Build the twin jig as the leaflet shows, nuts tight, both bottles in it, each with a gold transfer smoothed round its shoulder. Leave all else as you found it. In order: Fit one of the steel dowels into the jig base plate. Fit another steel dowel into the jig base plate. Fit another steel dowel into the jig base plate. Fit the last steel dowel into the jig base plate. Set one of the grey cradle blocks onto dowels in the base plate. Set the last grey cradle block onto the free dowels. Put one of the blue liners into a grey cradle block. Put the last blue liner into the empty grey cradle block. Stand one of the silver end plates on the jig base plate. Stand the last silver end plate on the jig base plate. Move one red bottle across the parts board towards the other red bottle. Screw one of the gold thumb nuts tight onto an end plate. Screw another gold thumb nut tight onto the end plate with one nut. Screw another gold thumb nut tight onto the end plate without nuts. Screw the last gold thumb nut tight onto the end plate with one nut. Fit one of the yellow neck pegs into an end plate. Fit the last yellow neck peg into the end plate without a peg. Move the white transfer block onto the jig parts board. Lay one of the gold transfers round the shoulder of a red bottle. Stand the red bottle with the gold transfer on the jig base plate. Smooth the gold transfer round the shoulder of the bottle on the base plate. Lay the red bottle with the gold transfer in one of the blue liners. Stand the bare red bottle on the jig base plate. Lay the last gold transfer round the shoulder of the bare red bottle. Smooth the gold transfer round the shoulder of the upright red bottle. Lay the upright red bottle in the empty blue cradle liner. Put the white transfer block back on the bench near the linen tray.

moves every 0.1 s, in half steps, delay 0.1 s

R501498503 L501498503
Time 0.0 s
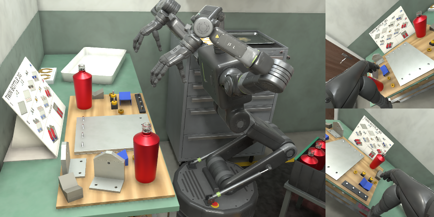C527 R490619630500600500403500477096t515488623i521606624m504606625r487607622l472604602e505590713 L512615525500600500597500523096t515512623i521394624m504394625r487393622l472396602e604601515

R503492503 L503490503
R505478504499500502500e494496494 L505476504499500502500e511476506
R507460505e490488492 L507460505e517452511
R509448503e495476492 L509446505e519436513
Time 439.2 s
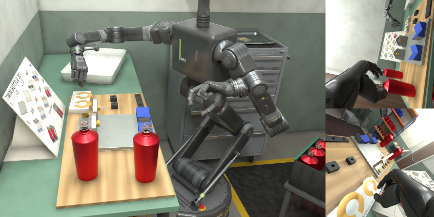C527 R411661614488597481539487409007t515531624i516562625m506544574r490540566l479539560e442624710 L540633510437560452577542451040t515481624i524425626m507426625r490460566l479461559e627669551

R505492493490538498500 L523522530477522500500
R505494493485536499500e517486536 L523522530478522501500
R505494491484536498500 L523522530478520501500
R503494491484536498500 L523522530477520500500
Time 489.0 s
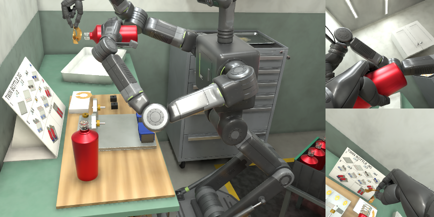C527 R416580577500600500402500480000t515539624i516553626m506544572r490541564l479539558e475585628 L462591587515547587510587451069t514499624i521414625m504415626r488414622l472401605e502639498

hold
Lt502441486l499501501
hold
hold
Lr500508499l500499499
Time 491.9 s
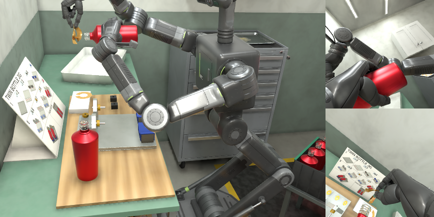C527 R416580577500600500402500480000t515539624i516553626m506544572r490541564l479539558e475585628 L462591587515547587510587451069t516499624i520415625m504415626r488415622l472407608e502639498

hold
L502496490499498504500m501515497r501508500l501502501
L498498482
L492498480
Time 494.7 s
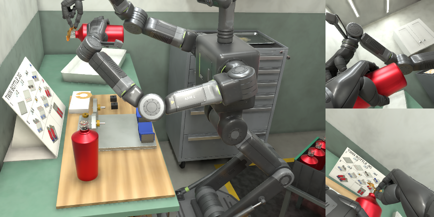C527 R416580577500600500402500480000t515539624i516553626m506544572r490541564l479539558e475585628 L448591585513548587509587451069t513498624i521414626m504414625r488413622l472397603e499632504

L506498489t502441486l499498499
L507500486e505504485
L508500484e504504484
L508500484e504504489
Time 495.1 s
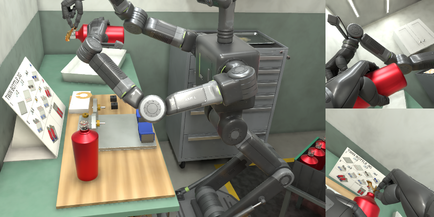C527 R416580577500600500402500480000t515539624i516553626m506544572r490541564l479539558e475585628 L449591583513548587509587451069t513498624i521414626m504414625r488413622l471395602e499633501

L507498486t504441486i500528496m500515497e505504491
L506496489e505502493
L505498493e504502495
L504496495e501500498
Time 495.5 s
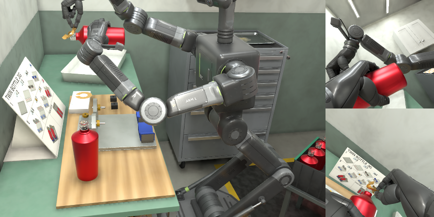C527 R416580577500600500402500480000t515539624i516553626m506544572r490541564l479539558e475585628 L450592581513548587509587451069t514498624i522414626m504414625r488413622l471395602e500634500

L503496497499500502500e503500499
Le500498500
L505494498
Lt505442486i499528496l500501501
hold
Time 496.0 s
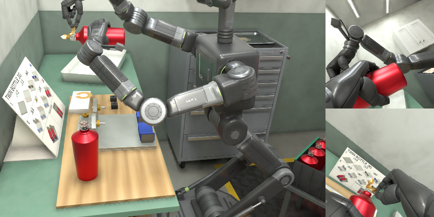C527 R416580577500600500402500480000t515539624i516553626m506544572r490541564l479539558e475585628 L450592581513548587509587451069t514498624i522414626m504414625r488413622l471395602e500634500

Lm500516497l501503502
hold
hold
Li500529496r500508500
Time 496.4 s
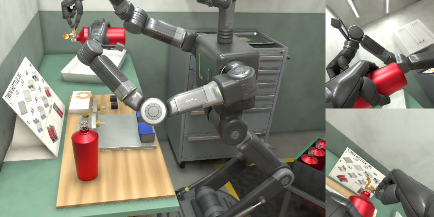C527 R416580577500600500402500480000t515539624i516553626m506544572r490541564l479539558e475585628 L450592581513548587509587451069t516498624i521414626m504414625r488414622l472398604e500634500

hold
hold
hold
L505496504
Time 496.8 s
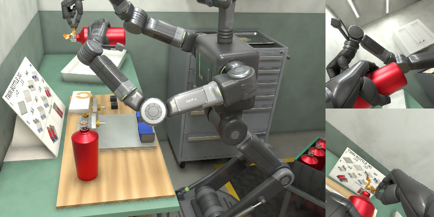C527 R416580577500600500402500480000t515539624i516553626m506544572r490541564l479539558e475585628 L450592581513548587509587451069t516498624i521414626m504414625r488414622l472399604e500634500

L509496510
L511498510
L511498510
L512498509
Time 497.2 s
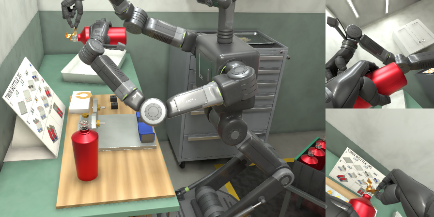C527 R416580577500600500402500480000t515539624i516553626m506544572r490541564l479539558e475585628 L451592583513548587509587451069t516498624i521414626m504414625r488414622l472399604e500635501

L512496509t501441485i499529495r501508499l499500500
L513498505
L516498504
L516498504
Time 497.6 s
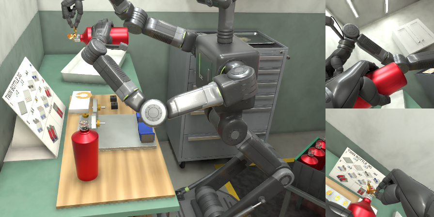C527 R416580577500600500402500480000t515539624i516553626m506544572r490541564l479539558e475585628 L453593585513548587509587451069t516498624i520414625m504414625r488414622l471399604e501636501

L516496504
L516498504
L515498501
L511496500
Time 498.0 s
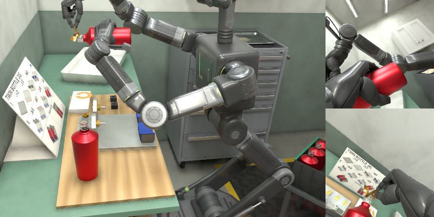C527 R416580577500600500402500480000t515539624i516553626m506544572r490541564l479539558e475585628 L456594586513548587509587451069t516498624i520414625m504414625r488414622l471399604e501638500

hold
L504496499t500441485m501516497
hold
hold
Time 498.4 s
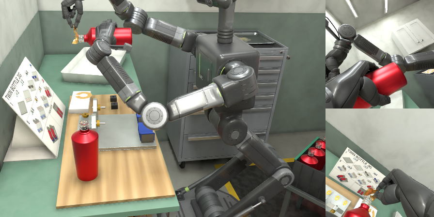C527 R416580577500600500402500480000t515539624i516553626m506544572r490541564l479539558e475585628 L456594586513548587509587451069t516498624i520414625m504414625r488414622l471399604e502638500

hold
hold
hold
hold
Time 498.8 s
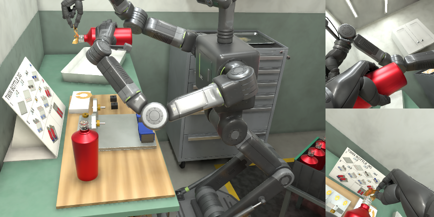C527 R416580577500600500402500480000t515539624i516553626m506544572r490541564l479539558e475585628 L456594586513548587509587451069t516498624i520414625m504414625r488414622l471399604e502638500

L507494498t499441485l499498499
L511496500
L515496499
L515496499i501529495l500498499
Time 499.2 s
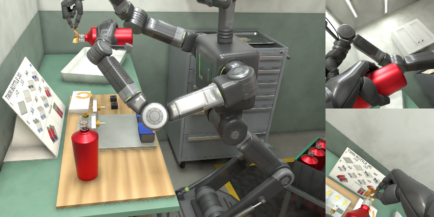C527 R416580577500600500402500480000t515539624i516553626m506544572r490541564l479539558e475585628 L457594587513548587509587451069t514498624i520414625m504414625r488414622l471397603e502639500

L515496501
L513498500t502441485l500498499
L513496500
L511496500r500508500l500498499
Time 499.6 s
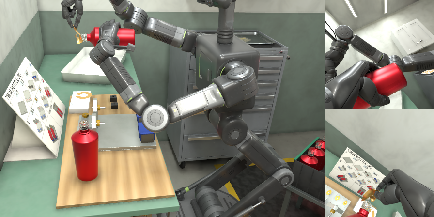C527 R416580577500600500402500480000t515539624i516553626m506544572r490541564l479539558e475585628 L460594587513548587509587451069t514498624i522414625m504414625r488413622l471395602e502640499

L509496499
L507496498t502442486l501503502
hold
hold
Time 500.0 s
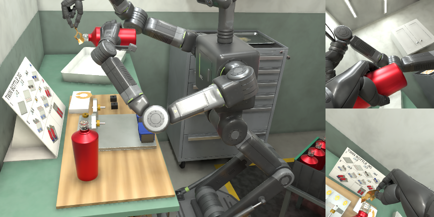C527 R416580577500600500402500480000t515539624i516553626m506544572r490541564l479539558e475585628 L461594587513548587509587451069t514498624i522414625m504414625r488413622l471396603e503640499

Lt503441486l500499500
hold
hold
hold
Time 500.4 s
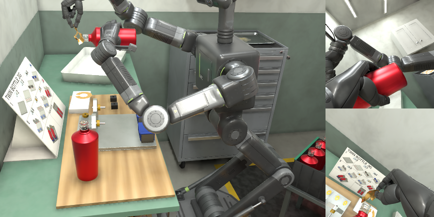C527 R416580577500600500402500480000t515539624i516553626m506544572r490541564l479539558e475585628 L460594587513548587509587451069t515498624i522414625m504414625r488413622l472397603e503640499

hold
Lt504441485i499529495l499500500
hold
hold
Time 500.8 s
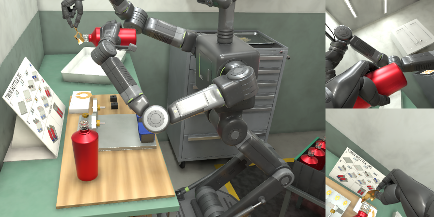C527 R416580577500600500402500480000t515539624i516553626m506544572r490541564l479539558e475585628 L460594587513548587509587451069t516498624i521414625m504414625r488414622l471398603e503640499

hold
hold
hold
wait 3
L522498487e509506480
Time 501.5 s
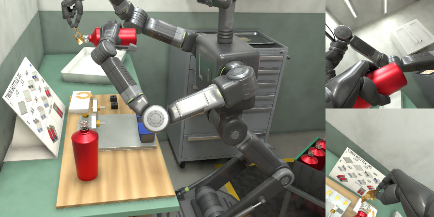C527 R416580577500600500402500480000t515539624i516553626m506544572r490541564l479539558e475585628 L460594587513548587509587451069t516498624i521414625m504414625r488414622l471398604e503640499

L539500469e517516464
L539504440e525522449
R505500498 L531506414t502441485r501508499l500498499e532524441
R501512503 L527506395e537522435
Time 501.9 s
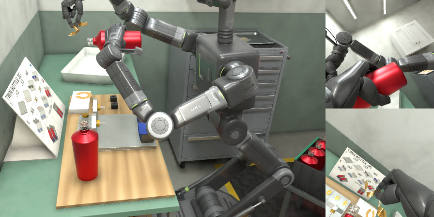C527 R417580577500600500402500480000t515539624i516553626m506544572r490541564l479539558e475585628 L467596576512548587509587451069t516498624i521414625m504414625r488414622l471397603e508645489

R497526509e495518519 L525506390t501442486l501503502e540518436
R495542515 L522508393l501503501e541516440
R495550519 L522506399e539512446
R492562523500502500500 L519504420e532508458
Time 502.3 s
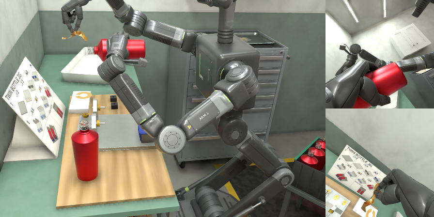C527 R415589580500600500402500480000t515539624i516553626m506544572r490541564l479539558e474592633 L472598554512548587509587451069t516498624i521414625m504414625r488414622l472400604e516649476

R491566524 L514502443r500508499l500516506e523504472
R491570524500502500500 L508498471e511500487
R490572526500502500500 Le501500496
R490570526 L502494501t499441485r501509499l501503501
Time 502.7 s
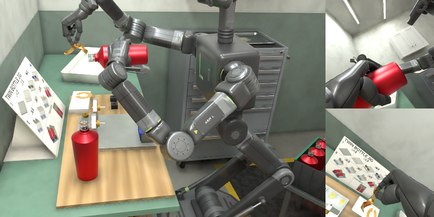C527 R413604585499600500402500482000t515539624i516553626m506544572r490541564l479539558e474602641 L474599546512548587509587451069t519499624i521414625m504415625r488415622l471410609e520649472

R489570526500504500500
R489568524 Li500530495l502501500
R492570523500502500500
R491570524
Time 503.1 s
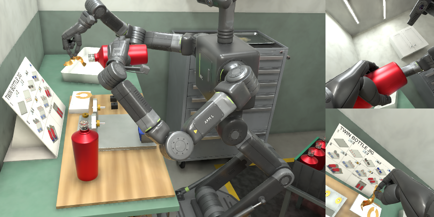C527 R410619590500600500401500484000t515539624i516553626m506544572r490541564l479539558e475613647 L473599546513548587509587451069t518499624i521414625m504415625r488415622l472409608e519649472

R491570524500502500500 Lt497441485i499529495
R491570524
R489570524500502500500e515534524
R489570524500504500500e515530524
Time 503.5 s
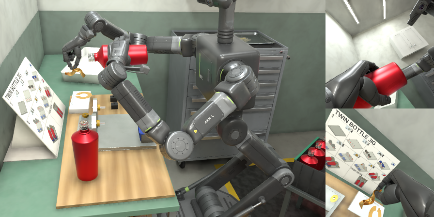C527 R407635595500600500401500485000t515539624i516553626m506544572r490541564l479539558e478621653 L473599546513548587509587451069t517499624i520414625m504415625r488415622l472409608e519649472

R492568523
R492566521500502500500
R493558519
R495550513 Lt497441485
